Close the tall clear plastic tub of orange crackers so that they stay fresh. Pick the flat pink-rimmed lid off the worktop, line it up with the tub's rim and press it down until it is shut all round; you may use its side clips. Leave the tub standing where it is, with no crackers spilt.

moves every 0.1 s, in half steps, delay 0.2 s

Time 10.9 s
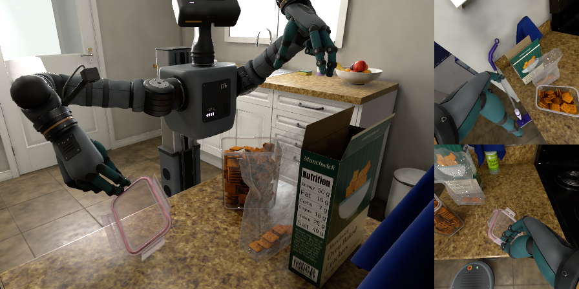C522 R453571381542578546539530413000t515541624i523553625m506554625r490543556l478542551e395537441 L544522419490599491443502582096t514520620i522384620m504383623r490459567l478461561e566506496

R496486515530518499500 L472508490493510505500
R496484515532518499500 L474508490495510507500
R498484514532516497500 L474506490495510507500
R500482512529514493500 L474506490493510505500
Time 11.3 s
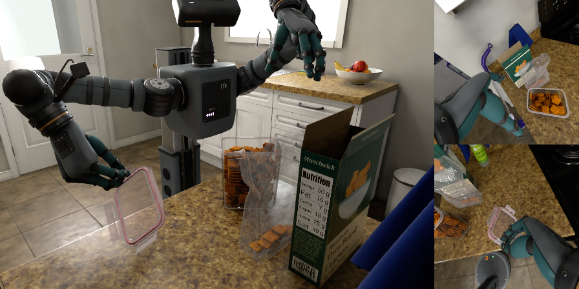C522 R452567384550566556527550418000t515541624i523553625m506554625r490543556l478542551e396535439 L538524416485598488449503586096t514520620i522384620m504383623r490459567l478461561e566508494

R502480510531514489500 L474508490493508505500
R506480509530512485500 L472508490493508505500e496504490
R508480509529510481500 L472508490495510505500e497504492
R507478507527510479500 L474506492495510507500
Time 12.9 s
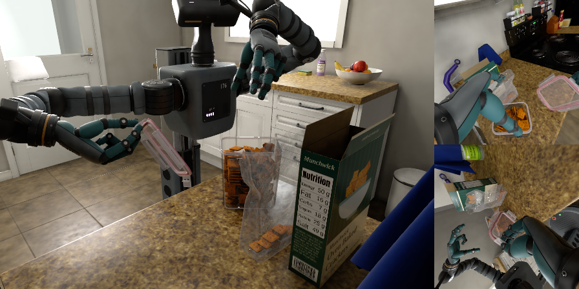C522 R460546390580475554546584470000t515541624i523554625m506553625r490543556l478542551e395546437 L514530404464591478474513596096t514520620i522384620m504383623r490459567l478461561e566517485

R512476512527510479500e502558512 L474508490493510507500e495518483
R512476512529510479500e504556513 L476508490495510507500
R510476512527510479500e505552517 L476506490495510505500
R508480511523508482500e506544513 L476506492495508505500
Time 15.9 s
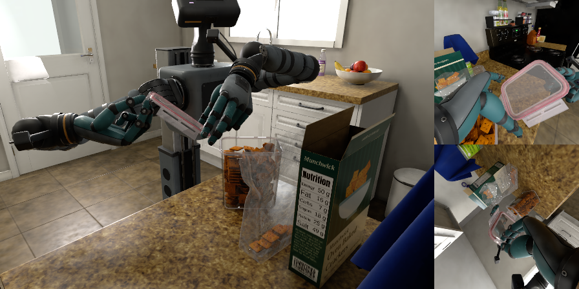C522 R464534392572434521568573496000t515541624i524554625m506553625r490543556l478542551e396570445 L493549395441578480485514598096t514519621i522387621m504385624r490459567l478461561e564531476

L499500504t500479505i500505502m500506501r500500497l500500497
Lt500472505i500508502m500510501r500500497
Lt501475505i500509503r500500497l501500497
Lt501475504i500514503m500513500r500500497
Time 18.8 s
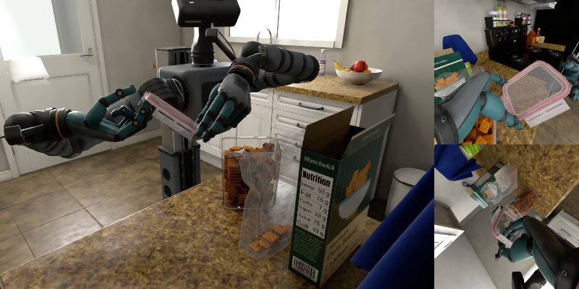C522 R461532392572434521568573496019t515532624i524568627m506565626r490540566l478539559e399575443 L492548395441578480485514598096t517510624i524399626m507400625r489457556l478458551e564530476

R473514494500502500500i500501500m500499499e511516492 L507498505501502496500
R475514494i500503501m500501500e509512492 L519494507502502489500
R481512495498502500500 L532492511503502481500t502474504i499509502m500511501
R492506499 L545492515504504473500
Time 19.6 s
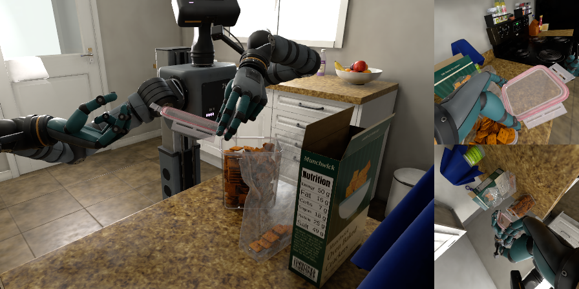C522 R453535390572434520568573494015t515532624i523562625m506562625r490540566l478539559e401579442 L504548397458589484490513599096t514510623i523399626m506400626r489457556l478458551e566526479

L572502520511506468500
L570504521511506470500t503474504
L564508518512506474500
L549506514509504480500
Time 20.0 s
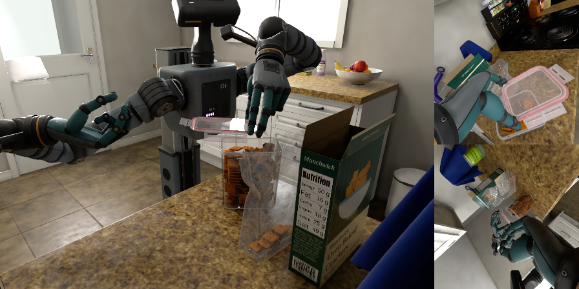C522 R453535390572434520568573494015t515532624i523562625m506562625r490540566l478539559e401579442 L518547400478597490497509599096t514510624i523399626m506400626r489457556l478458551e567522482

L530502511506504489500e499492504
L513500508503502495500
Lt500473504i499508502
hold
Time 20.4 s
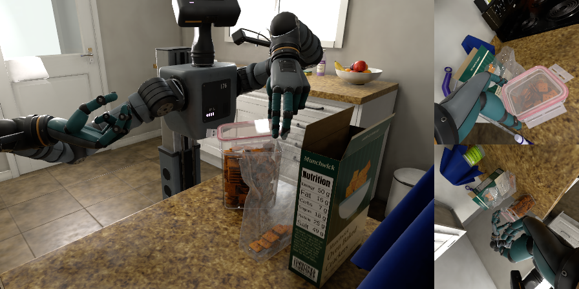C522 R453535390572434520568573494015t515532624i523562625m506562625r490540566l478539559e401579442 L532549403496600499502502600096t516510624i523399626m506400626r489457556l478458551e568520484

hold
L500504502499500504500
L502510502498500511500
L503518504496500515500
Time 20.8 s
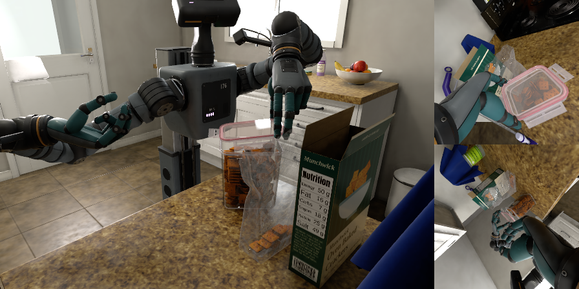C522 R453535390572434520568573494015t515532624i523562625m506562625r490540566l478539559e401579442 L532549404496600499502501600096t515510624i523399626m506400626r489457556l478458551e568520485

L503524504497500517500
L503526504498500512500
L501524504499500506500
L500520502
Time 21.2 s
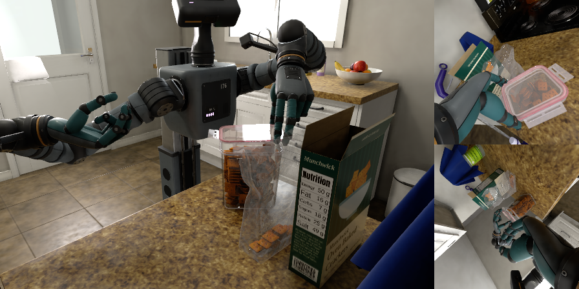C522 R453535390572434520568573494015t515532624i523562625m506562625r490540566l478539559e401579442 L532553403487599497502503600096t515510624i523399626m506400626r489457556l478458551e572525486

L500516502t499474504i500509502
L501510504
L501506504
hold
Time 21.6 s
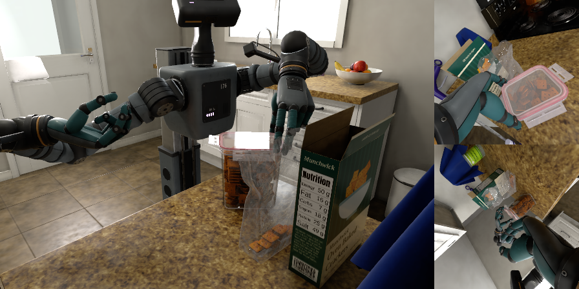C522 R453535390572434520568573494015t515532624i523562625m506562625r490540566l478539559e401579442 L532558403484599497502503600096t515510624i523399626m506399626r489457556l478458551e573528486

hold
Lt502474504i499508502
hold
Lt502481504i499506502m500509501
Lt500494502i500502501m500503501
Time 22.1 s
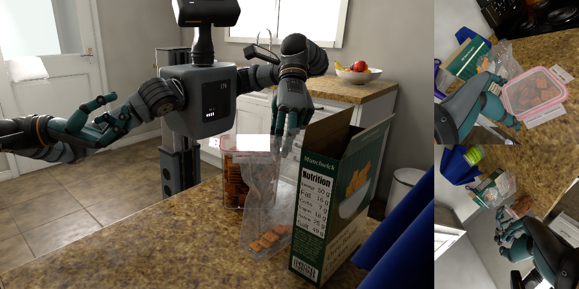C522 R453535390572434520568573494015t515532624i523562625m506562625r490540566l478539559e401579442 L532559403484599497502503600096t513510624i523399626m506400626r489457556l478458551e574529486

Lt499501500i501500500m500499500
Lt499501500i500499500m500499500
Lt499501500m500498500
hold
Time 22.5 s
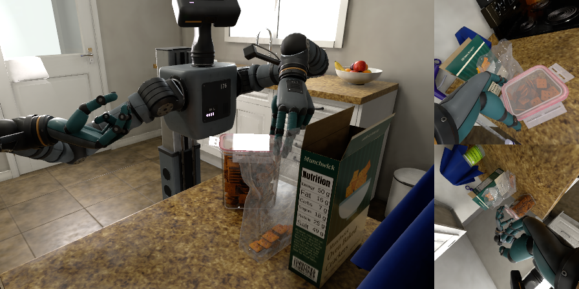C522 R453535390572434520568573494015t515532624i523562625m506562625r490540566l478539559e401579442 L532559403484599497502503600096t514511623i523398626m506399626r489457556l478458551e574528486

hold
hold
L501498504
L501492504
L501486504
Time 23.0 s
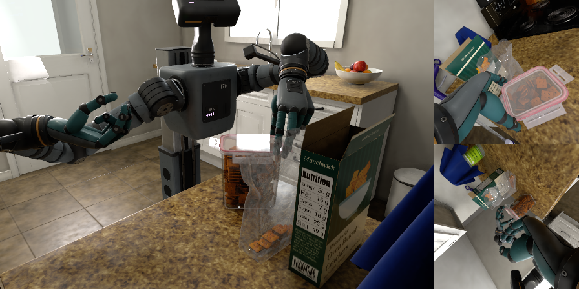C522 R453535390572434520568573494015t515532624i523562625m506562625r490540566l478539559e401579442 L532559403484599497502503600096t513512623i523397625m506397626r489457556l478458551e574528486

L499478504t501500500i500499500m500498500r500501502l500501502
L497474505i500498499m500498499r500501503l500501503
L486474514499502496500t502500500m500498499r500502507l501502506
L472476525498502490500i501497499r500500505l501501504
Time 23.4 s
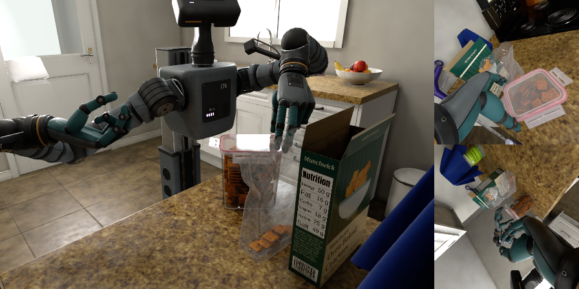C522 R453535390572434520568573494015t515532624i523562625m506562625r490540566l478539559e401579442 L532556403484599497502504600096t513512623i523397625m506396626r489458556l478458551e573527486

L456484540497502484500m500499500r500501503e487464506
L447494547497504480500m500499500r500500502l500500502
L456498540497502484500r500500502
L470502527500502490500
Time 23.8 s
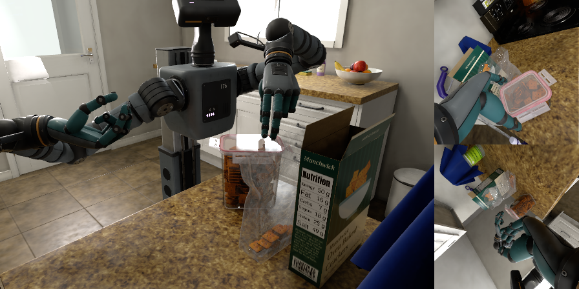C522 R453535390572434520568573494015t515532624i523562625m506562625r490540566l478539559e401579442 L527551408491599496504504600096t515512623i524396625m506394625r490459562l478460556e571522487

L487502516r500500502l501500502
hold
hold
Lr500501501
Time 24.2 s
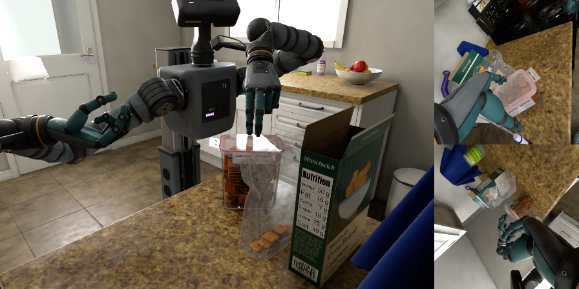C522 R453535390572434520568573494015t515532624i523562625m506562625r490540566l478539559e401579442 L520551414499600495506505600096t515512623i524394624m506394626r490459565l478460559e569518488

hold
Ll500501500
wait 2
Lt500494502i497503501m498504500r500503498l501502498
Lt499485502i498500500m498510501r500501496l501500496
Lt498475503m497510501r500500495
Lt496477502m497507501r500500495l500500497
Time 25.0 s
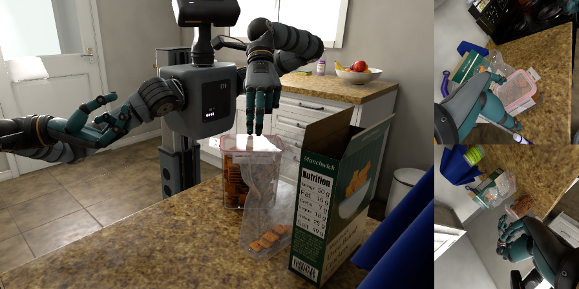C522 R453535390572434520568573494015t515532624i523562625m506562625r490540566l478539559e401579442 L520551414499600495506505600096t515510624i523396625m505396625r490462565l479462558e569518488

Lt499475499m499510500
Lt501476497m501510500
Lt503476496m502510500
Lt504477493m501510499r500500499
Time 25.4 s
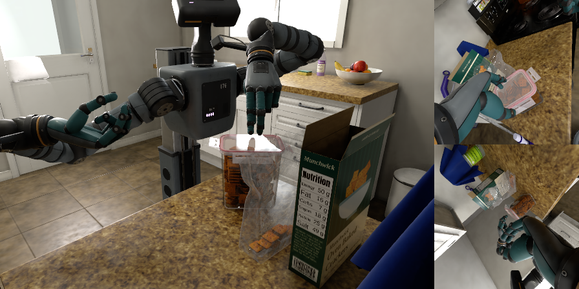C522 R453535390572434520568573494015t515532624i523562625m506562625r490540566l478539559e401579442 L520551414499600495506505600069t512484626i522395624m502406627r490462560l479462555e569518488

Lt505478492m501510499
Lt505479490m500510498
Lt505481488m500509498
Lt504482487m500509498
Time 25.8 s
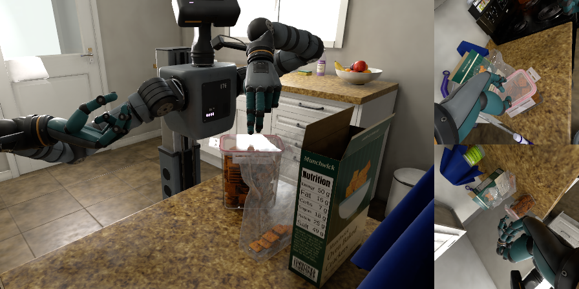C522 R453535390572434520568573494015t515532624i523562625m506562625r490540566l478539559e401579442 L520551414499600495506505600029t517452618i522395624m504421626r490462559l478462554e569518488

L498500502t504483485m500509497
L498504502498500498500t504486485m500509497
L498506502t503488488m500509497
L501508504t502491491m500509496
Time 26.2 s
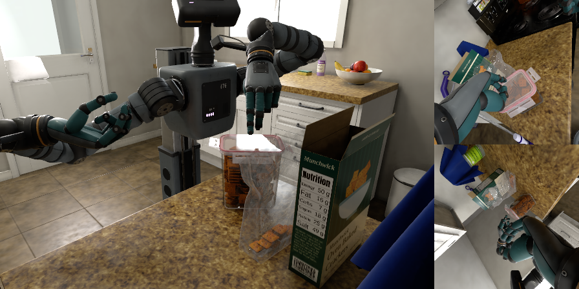C522 R453535390572434520568573494015t515532624i523562625m506562625r490540566l478539559e401579442 L520551414499600495506505600002t523430602i522395624m504432623r490462559l478462554e569518488

L501508504t502493494m501508496
L501508504t501495496m501508496
L501508504t501496495m500508495
L500508502m500508495
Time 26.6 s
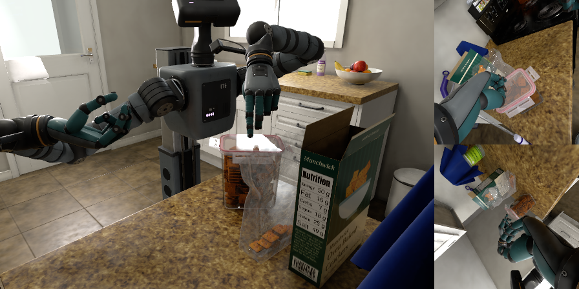C522 R453535390572434520568573494015t515532624i523562625m506562625r490540566l478539559e401579442 L520553414500600495506505600000t525420592i522394624m505443618r490462559l479462554e570518488

L500508502t501497495m500507495
L499510504t501498496m500507494
L499514504m500507494
L501514506m500506494
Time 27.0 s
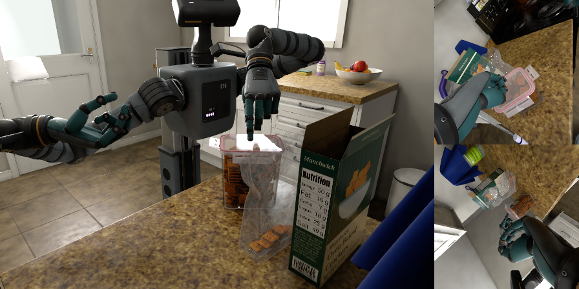C522 R453535390572434520568573494015t515532624i523562625m506562625r490540566l478539559e401579442 L520555414500600495506505600000t526419592i522393624m505452612r490462559l479462555e570519488

L501514506m499506494
L499514506m500506493
L499514506i499501500m500505493
Li499501500m501505493
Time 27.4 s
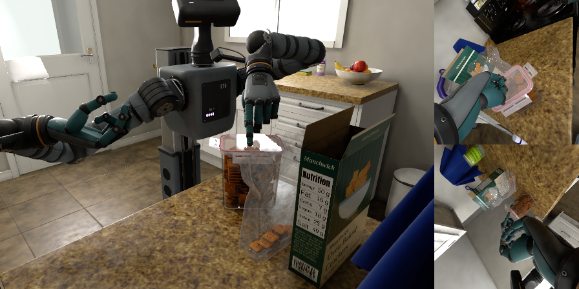C522 R453535390572434520568573494015t515532624i523562625m506562625r490540566l478539559e401579442 L520558414500600494506506600000t526419592i522392624m505460604r490462559l479462555e571521488

Lm501505493
L500500502m500504493
L500488500m500504493
L500478500m500504493
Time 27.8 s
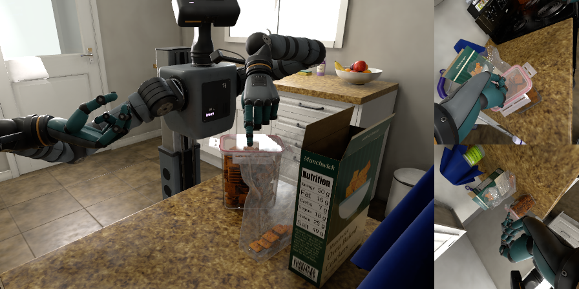C522 R453535390572434520568573494015t515532624i523562625m506562625r490540566l478539559e401579442 L520559414500600493506507600000t526419592i521392623m505466596r490462559l479462555e572521488

L500474502i500499500m500503493
L499482504m500503493
Lm500502495
L501498504m500501495
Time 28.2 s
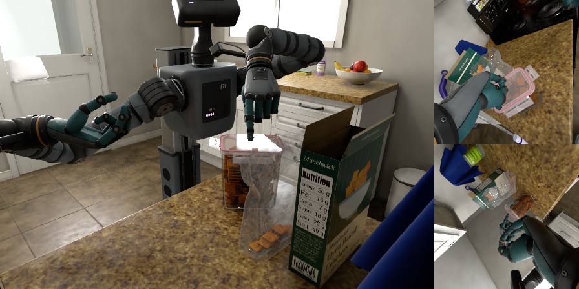C522 R453535389572434520568573494015t515532624i523562625m506562625r490540566l478539559e401579442 L520555414500600494506506600000t526420592i521394624m505471587r490462559l479462555e570520488

Lm500500497
Lm500499497
Lm500499497
Rt500494500i500507500m500506500 L524502508498498500500e510500512
Rt500488500i500512500m500512500 L565506515m500499497e536512537
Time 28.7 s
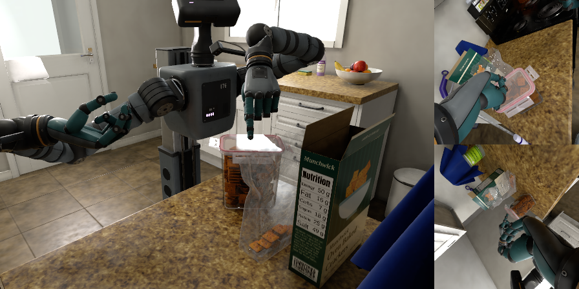C522 R453535390572434520568573494015t515532624i523562625m506562625r490540566l478539559e401579442 L520554414500600495506505600000t527419591i521392623m505472580r490462559l479462555e570519488

Rt500483500i500517500m500517500 L595510523498500500500m500499498e551526550
Rt500482500i500518500m500518500 L606514525498500500500m500498498e552536556
Rt500482500i500518500m500518500 L578520519498500500500m500498498e536530543
Rt500482500i500518500m500518500 L534530509m500498498
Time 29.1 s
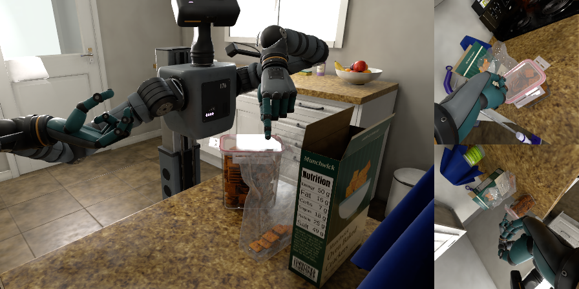C522 R453535390572434520568573494036t515521624i523573625m506573625r490540566l478539559e401579442 L532555416500600493505507600000t527419591i521392623m505471577r490462559l479462555e577522495

Rt500482500i500518500m500518500 L501532504m500499497
Rt500483498i500515499m500517500 L488526502m500499497
Rt500489498m500511500 L488516504m500499497
Ri500504499 L490508504i500501500m500498498
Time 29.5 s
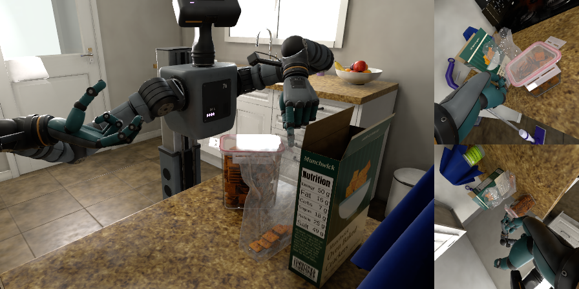C522 R453535390572434520568573494081t515499625i524596625m506596625r490540566l478539559e401579442 L542561418499600492505508600000t527419591i521392623m505468574r490462559l479462555e582527501

L496488499m500498498
L504456489m500498498
L487446472m500498498
L450464454m500498498
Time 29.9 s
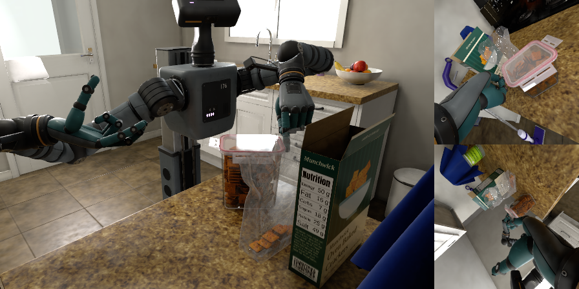C522 R453535390572434520568573494096t515488623i524605624m506606625r490540566l478539559e401579442 L540563418500600493505507600000t527420592i521393624m505466571r490462559l479462555e582527500

L423490442m500498498
L416506437m500498498e433486426
L432520455m500498498e446494444
L457532483m500498498
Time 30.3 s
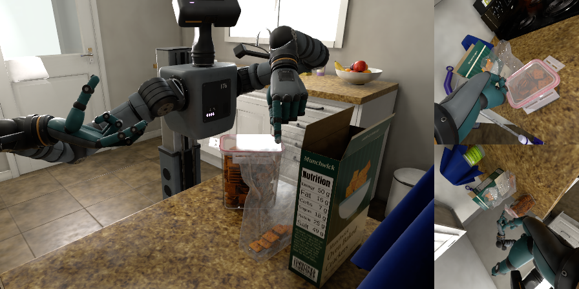C522 R453535390572434520568573494096t515488623i524605624m506606625r490540566l478539559e401579442 L531555408500600493505507600000t527420592i521394624m505464568r490462559l479462555e573523489

L480534503m500498498
L494526513m500498498
L501516516
L500510514m500499499
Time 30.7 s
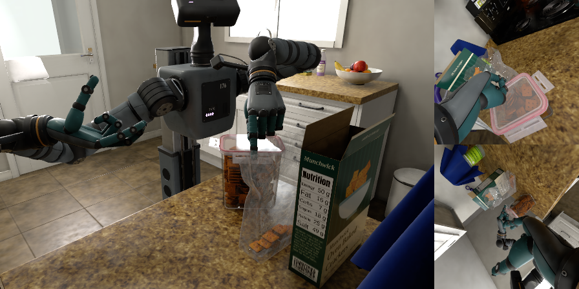C522 R453535390572434520568573494096t515488623i524605624m506606625r490540566l478539559e401579442 L520561402500600493505507600000t527420592i521394624m505461565r490462559l479462555e566523481

L493492509
L486462500
L464450512
L436464541e471464497
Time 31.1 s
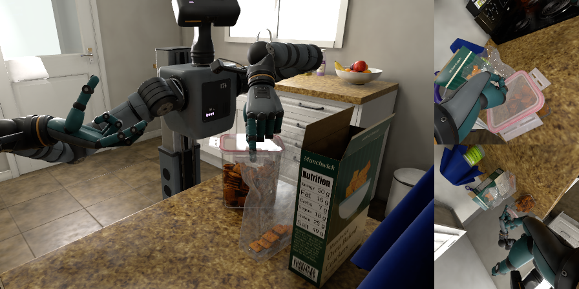C522 R453535390572434520568573494096t515488623i524605624m506606625r490540566l478539559e401579442 L520563404500600492505508600000t527419592i521392623m505460564r490462559l479462555e567524482

L419488562e472464501
L414506567e466460502
L435522558e472470501
L472532539e493496497
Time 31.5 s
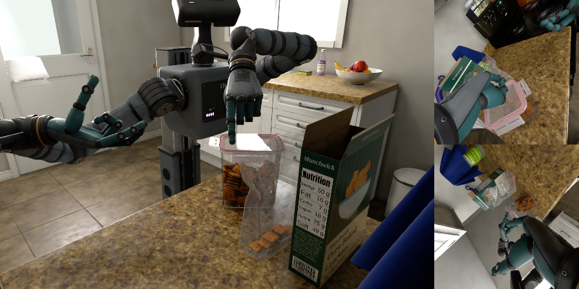C522 R453535390572434520568573494096t515488623i524605624m506606625r490540566l478539559e401579442 L507555411500600492505508600000t527420592i521394624m505460564r490462559l479462555e562516482

L500534522
L512528510
L511516504i500501500
L509506503
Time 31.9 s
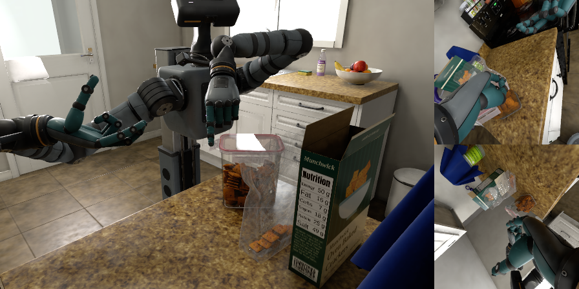C522 R453535390572434520568573494096t515488623i524605624m506606625r490540566l478539559e401579442 L499561419500600492505508600000t527420592i521394624m505460564r490462559l479462555e560514482

L504488510
L497458519i500499500
L512450535494500499500
L550474555482500501500
